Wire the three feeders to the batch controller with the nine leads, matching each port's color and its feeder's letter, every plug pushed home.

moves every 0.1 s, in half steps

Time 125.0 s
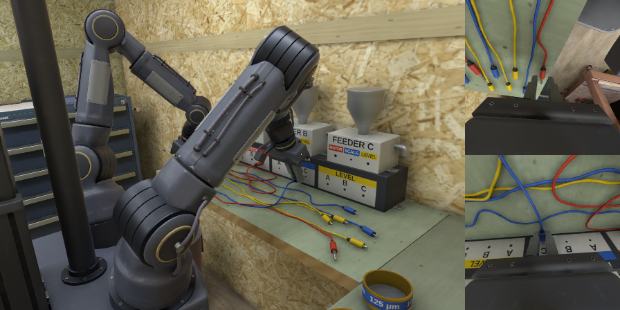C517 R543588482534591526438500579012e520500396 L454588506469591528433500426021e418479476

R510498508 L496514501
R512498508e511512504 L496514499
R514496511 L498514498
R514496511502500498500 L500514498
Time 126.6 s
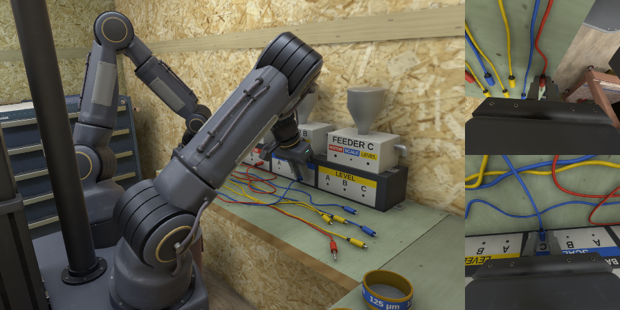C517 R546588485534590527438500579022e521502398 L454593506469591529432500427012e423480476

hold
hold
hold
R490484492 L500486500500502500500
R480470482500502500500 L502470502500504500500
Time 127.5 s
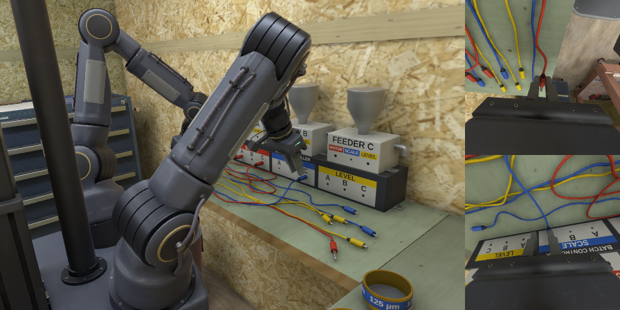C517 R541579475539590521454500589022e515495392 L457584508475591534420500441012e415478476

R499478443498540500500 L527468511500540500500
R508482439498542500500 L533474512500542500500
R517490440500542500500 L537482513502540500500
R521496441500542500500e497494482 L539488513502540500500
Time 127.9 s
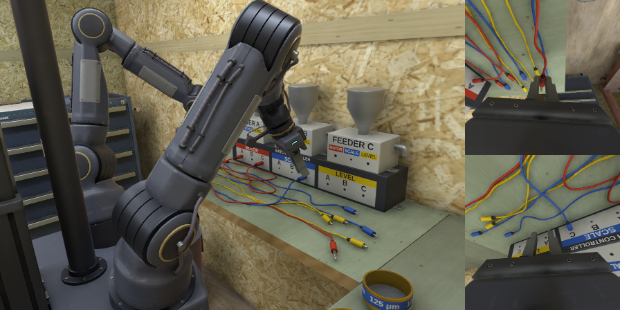C517 R543576463543590508482500598022e511491388 L464579510486590540406500467012e411478476

R525500442500542502500 L542492514500542500500
R528502444500542502500 L544496514500542498500
R530502443500542500500 L544498516500542498500
R528502446500540500500 L542500514500542500500
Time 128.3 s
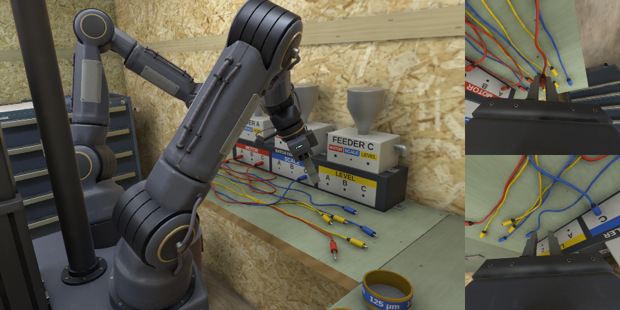C517 R549577452543590496511499599022e510490385 L473578514498591542400500496012e411478477

R530504443500542500500 L542502514500542500500
R530504443500542500500 L542502514500542500500
R528502446498542500500 L541504512500540498500
R528502444498542500500 L541506512500542498500
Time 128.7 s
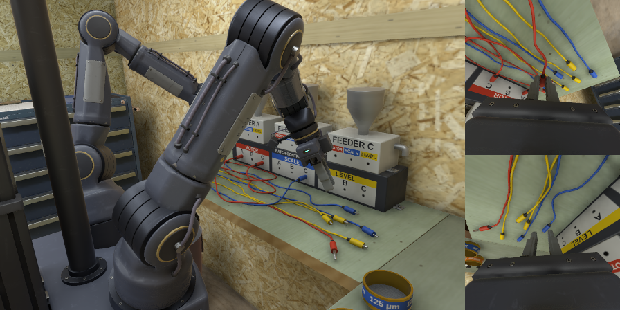C517 R555578440539590483540500592022e510490384 L482579516511591541403500525012e413479479

R528504444500542500500 L542510514500542500500
R528502444500540500500 L538510515500542500500
R528502444500542500500 L538514515500542500500
R526504446500542500500 L534516516502542498500
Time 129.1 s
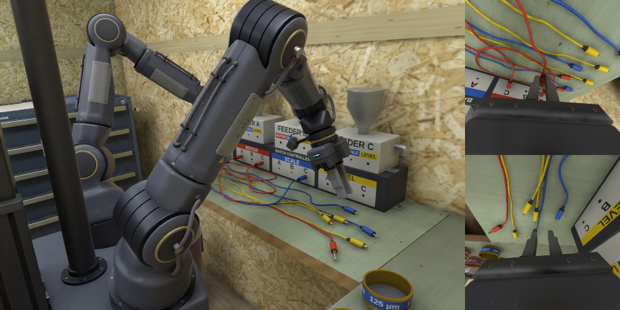C517 R561578429532591473565500576022e511490382 L490582520522591536415500553012e416481483

R524506446500542500500 L532520516500542498500
R526508446500542500500e517512493 L530520517500542500500
R524510448500542500500 L530520518500538500500
R523516451500538500500 L530520517500534500500
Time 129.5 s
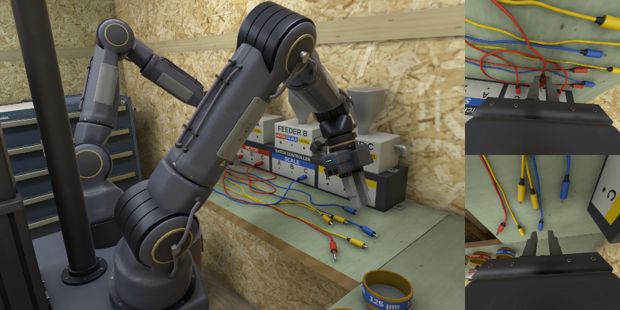C517 R566581419523591464585500553022e514492381 L496587523531591528433500574012e419484489

R517524462500530500500 L528514519500522500500
R509528476500518500500 L524508518500512500500
R502520491500508500500 L516502511
R499508496
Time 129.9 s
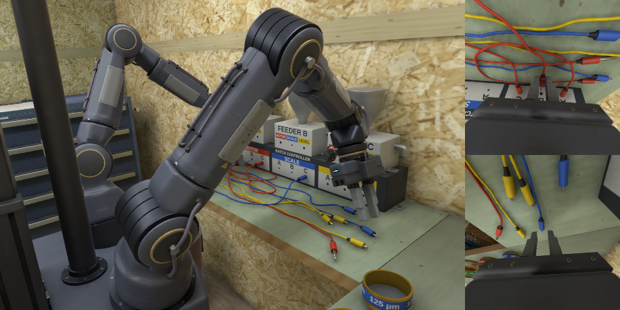C517 R568585414518591462590500543022e517494381 L501588527533591525439500579012e422487493

hold
hold
hold
R498502500 L501496504
R498508500 L504494507502498498500
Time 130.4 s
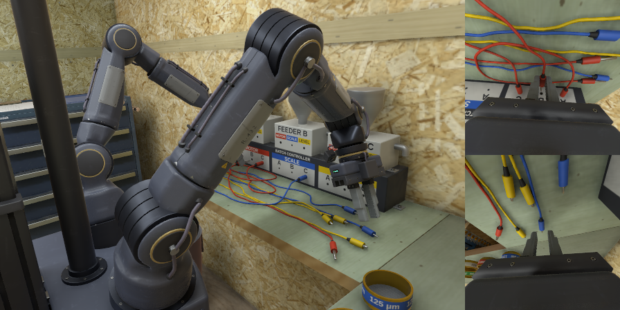C517 R568585414518591462590500543022e517494381 L501588527533591525439500579012e422487493

R498510500 L508496509
R498510498500502500500 L510498508
R498510498 L510498508
R498510500500504500500 L510498508
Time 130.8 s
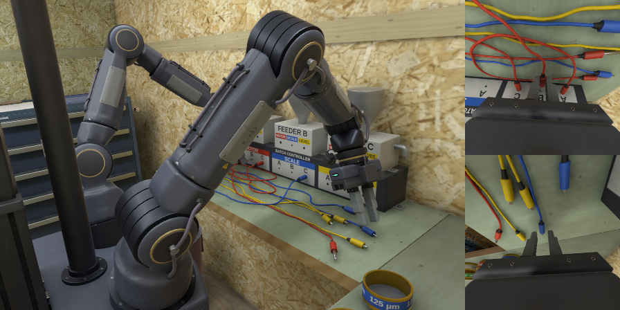C517 R568588414518591462591500542022e518495382 L503588529534590526439500579012e423487494

R498510500 L514498511
R498510500 L517498515
R498510498 L520498517
R498510498 L520496517
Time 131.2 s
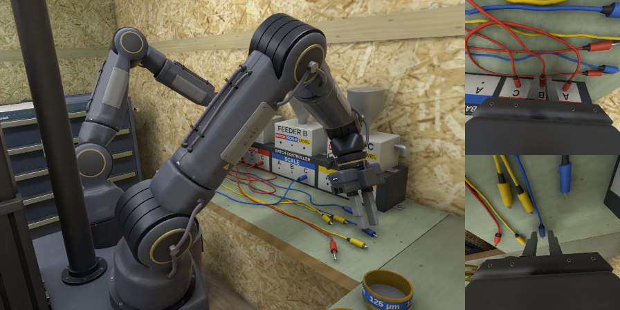C517 R568590414517591461591500541022e518496383 L506588531534590526439500579012e426489496

R498514500 L520496517502500498500
R500516500 L517496515503500495500
R500512498 L512496510
L510496510
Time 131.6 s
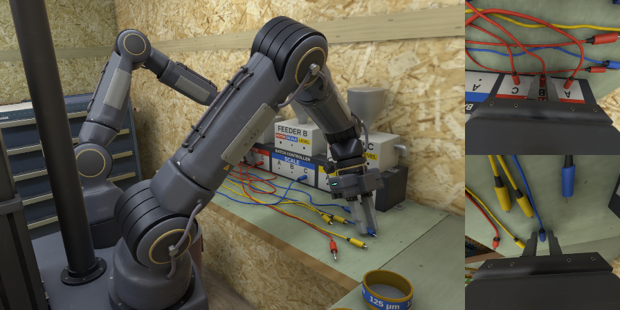C517 R568593414517591461591500541022e519497384 L508588533534591526439500579012e427490497

L505496507
R498500500500500500479 L503498504502498498510
L500498502
hold
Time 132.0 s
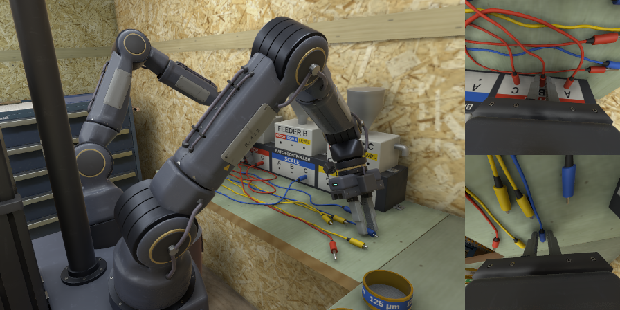C517 R568593414517591461591500541013e520497384 L508588533534591526438500579012e427490496

L503498504502500498500
hold
hold
hold
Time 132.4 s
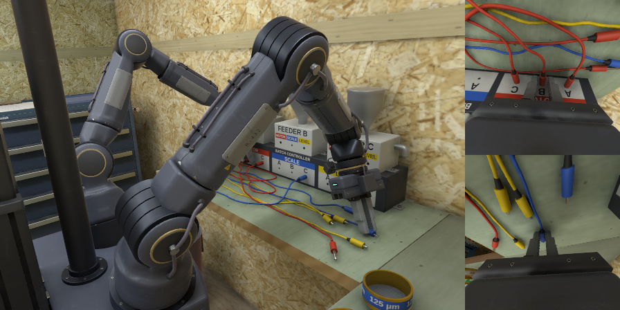C517 R568593414517591461591500541012e519497384 L509588533534590526438501579022e428490497

hold
L498498498
hold
L498498498
L496498499
hold
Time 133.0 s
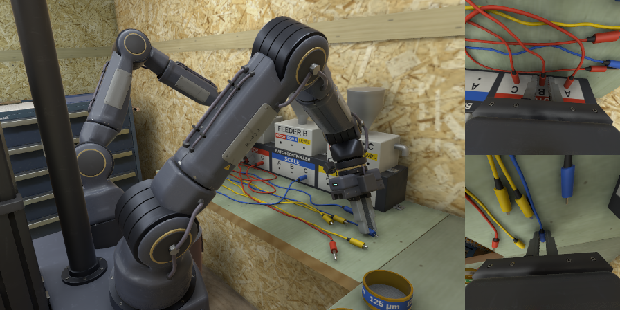C517 R568593414517591461591500541012e519497384 L509588533534590526438500579022e427490496

L498498498
hold
hold
R498480500 L491488494
R496460503500498500500 L483478487
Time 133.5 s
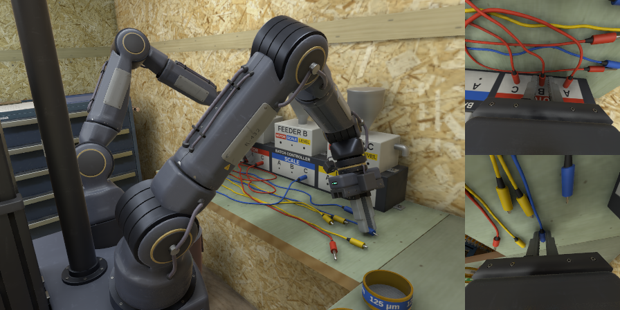C517 R568591415517591461591500541012e519496384 L508586532534590526438500579022e426490496

R490438512500492498500 L481474485
R486430521500484498500 L486482489
R483428530500472500500 L488488492
R480430534500464500500 L488488492
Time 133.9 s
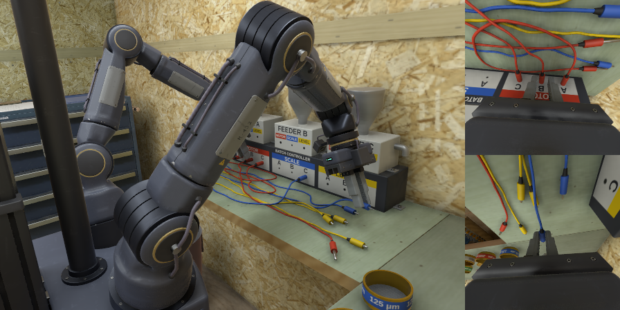C517 R565578419523591464584500554012e513492381 L505583530534590526438501579022e422487494

R475436540500460500500e478482484 L488490492
R470444547500458500500 L488490490
R465460552500460500500 L488490492
R459474561500458500500 L486490491
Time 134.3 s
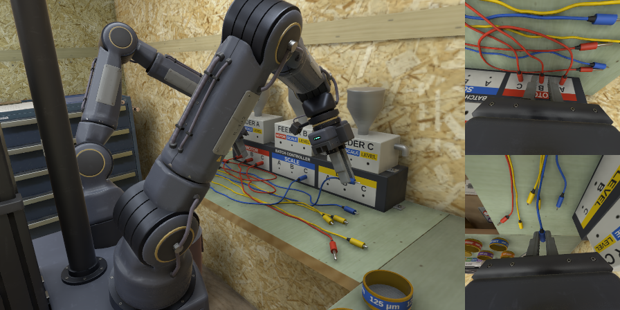C517 R559568429532591472565500576012e509488379 L503581529534590526438501579022e420486493

R456488566500458500500 L486492491
R456496568500458500500 L486490491
R454502568500458500500 L488490492500500502500
R456504566500458500500 L486492491
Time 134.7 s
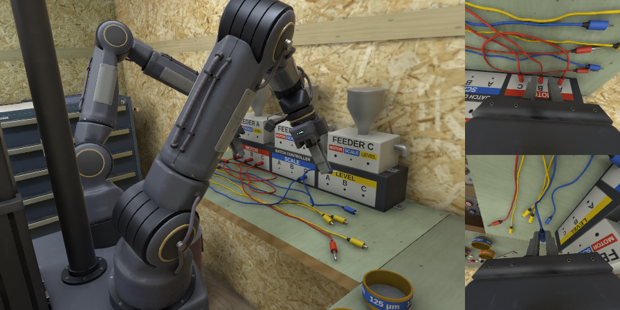C517 R550567444539590483539500592012e507487382 L500579527534590526438500579022e417485491

R456506566500458500500 L486492491
R456504564500460500500 L486490491
R454504566502460500500 L488488492
R454504566502458500500e507510523 L488488492
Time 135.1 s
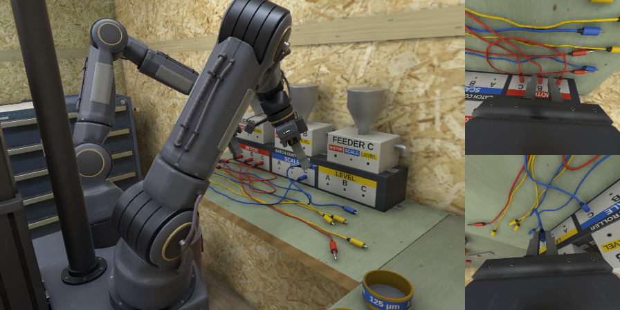C517 R541568457542590495511500599012e507488387 L498578525534590526438500579022e414483490

R454504566502458500500e509512525 L488488492
R454504566500458500500 L488490492
R452504569500458500500 L489488494
R456506566500460500500 L487488494
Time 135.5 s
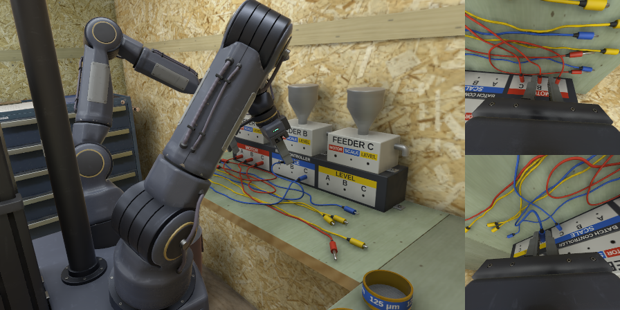C517 R532569471542590507482501598012e508490392 L495576524534590526438500579022e411483489

R459512569502458500500 L488486492
R464522566500458500500 L488486492
R479540559500458500500 L489486494
R496554550502458502500 L489486494
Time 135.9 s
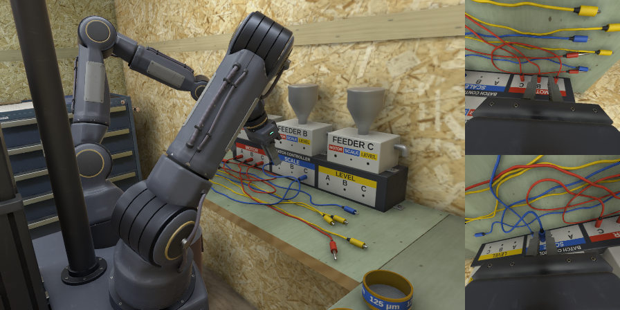C517 R526576485538590519454501589012e510494400 L493573523534590526438500579022e408482488

R515562536502466502500 L491488494
R524562528502472500500e536538519 L491486494
R529548523500484500500 L489486494498502500500
R529530521500492500500 L489486494
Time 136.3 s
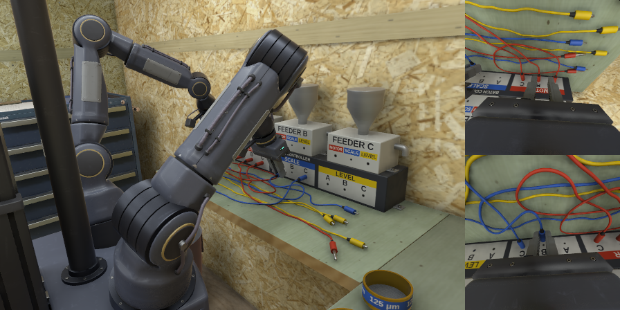C517 R531587491534591526439500579012e517501404 L491571522534591525439500579022e405481486

R519510513 L493490495500500500500
hold
R502498498
R500498498
hold
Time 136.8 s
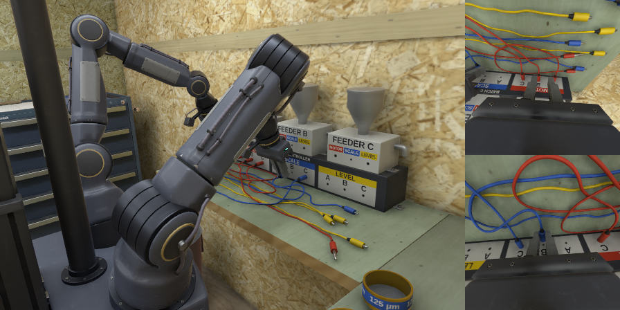C517 R533588492534591526439500579012e518502405 L491570522534591526439500579022e404481486

hold
hold
R498498498 L500498500
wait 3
R504496499
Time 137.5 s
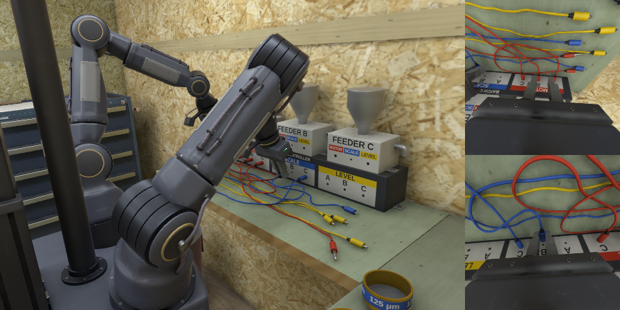C517 R533588492534591526439500579012e518502405 L491570522534591526439500579022e404481486

R506496501
R509498502
R509498504
R509498506
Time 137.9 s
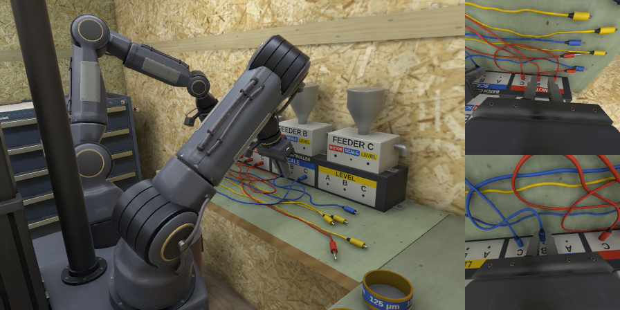C517 R535588493534591526439500579012e518503406 L491570522534591526439500579022e404481486

R510498508
R514498509502500498500
R517496513
R516496511503500495500
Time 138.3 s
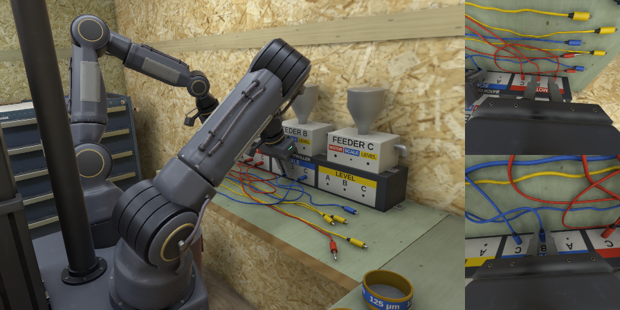C517 R537588495534591526439500579012e519505407 L491570522534591526439500579022e404481486

R514494509
R512494508
hold
R507496503
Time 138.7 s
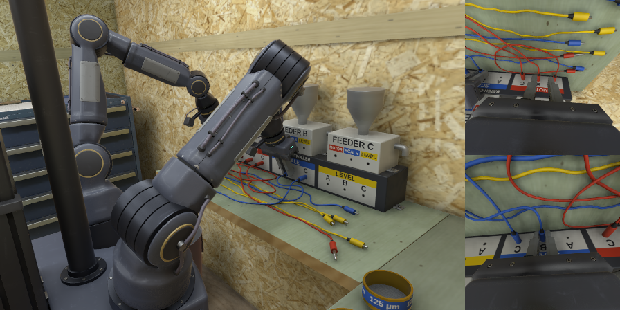C517 R538588495534591525439501579012e519505408 L491570522534591526439500579022e404481486

R502496500504500497510
hold
hold
L499498496
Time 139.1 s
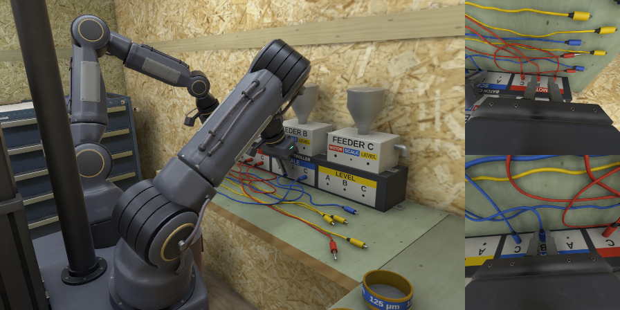C517 R538588495534590526439500579015e519505407 L491570522534591526439500579022e404481486

hold
R498498498
hold
hold
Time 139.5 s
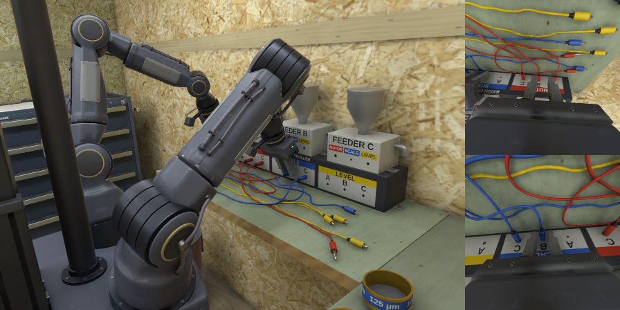C517 R538588495535590527439500579022e518504407 L491570522534591526439500579022e404481486

hold
R490484490 L513500483500510500526
R477470478 L530500466500522500500
R468454451 L550500443500534500500
